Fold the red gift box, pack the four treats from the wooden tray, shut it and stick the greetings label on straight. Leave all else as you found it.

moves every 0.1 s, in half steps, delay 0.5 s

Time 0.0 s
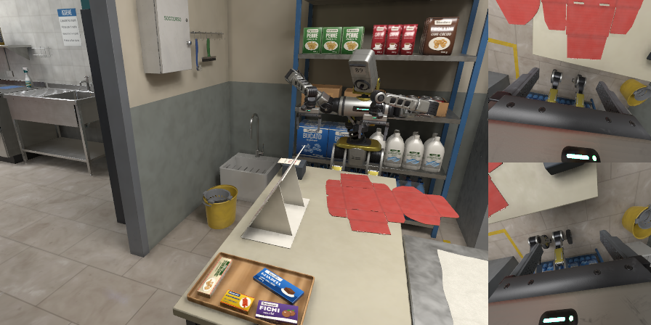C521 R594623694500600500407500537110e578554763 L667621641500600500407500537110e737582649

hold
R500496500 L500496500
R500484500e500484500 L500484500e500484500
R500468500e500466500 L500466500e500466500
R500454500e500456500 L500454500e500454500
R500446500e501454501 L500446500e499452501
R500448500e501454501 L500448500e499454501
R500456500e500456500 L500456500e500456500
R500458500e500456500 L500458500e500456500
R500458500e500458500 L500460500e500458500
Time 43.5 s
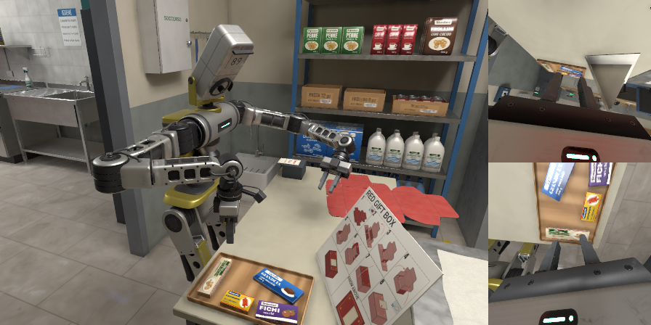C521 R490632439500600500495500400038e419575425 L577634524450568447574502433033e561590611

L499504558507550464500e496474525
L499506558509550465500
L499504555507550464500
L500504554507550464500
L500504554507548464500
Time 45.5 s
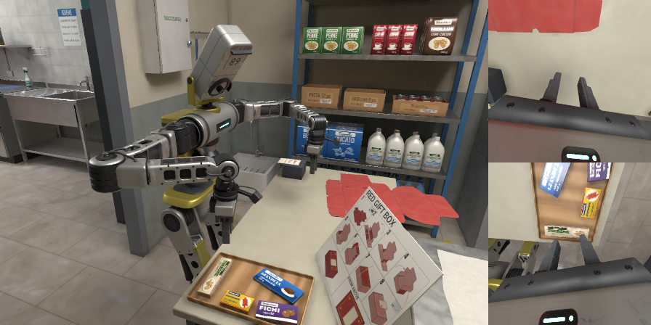C521 R484632439500600500491500400038e412575428 L574634562500600500458500409033e554578632

B453503431
B450503426
R497500500 B448504422
L500500500 B446504419
L500500500 B445504418
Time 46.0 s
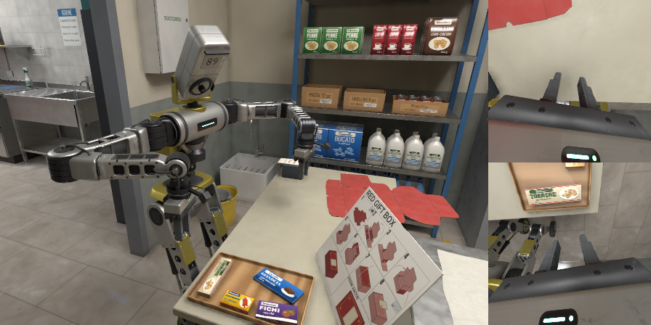C521 R446632445500600500473500404038e374575447 L558634549500600500442500419033e551578621

B445504418
B445505419
B447504421
B449504425
B452503429
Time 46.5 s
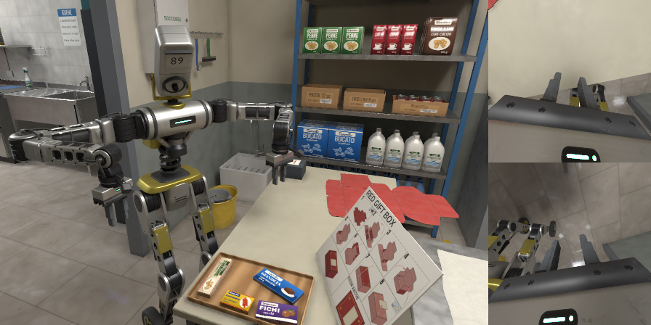C521 R391632467500600500446500416038e323575490 L528634534500600500421500439033e543578604

B456503435
B461502441
B466501449
R503500497 B471501457
L503500500 B477501466
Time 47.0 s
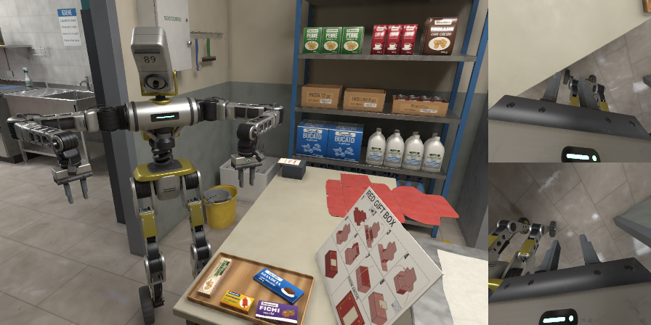C521 R349632500500600500426500433038e292575535 L499634529500600500408500462033e534578594

B483501475
B490500485
R503500497 L501502499
B500500505
B500500515
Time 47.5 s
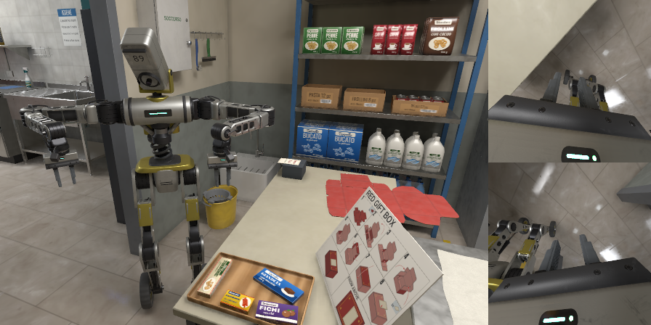C521 R324632532500600500414500449038e274575584 L477634530500600500402500482033e522578586

R500500500 B500500524
B500500533
L501500501 B500500542
R501500499 B499500550
B499500558
